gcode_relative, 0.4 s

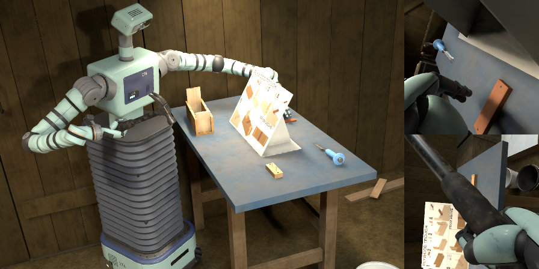R 321 -277 277, -3 95 32, 72 24 -65, 0, tips 33 56 80, 18 29 62, -2 29 60. L 541 548 42, 26 22 -94, -75 66 -5, 81, tips 13 10 103, 18 -88 105, 4 -90 105. Base. Camera 1636 -1370 973, -59 69 -42, 78 62 -8

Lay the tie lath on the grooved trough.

T2 G91 G1 X-0.5 Y0.4 Z-26.4 A0.2 B-0.2 C0.3 S80.5
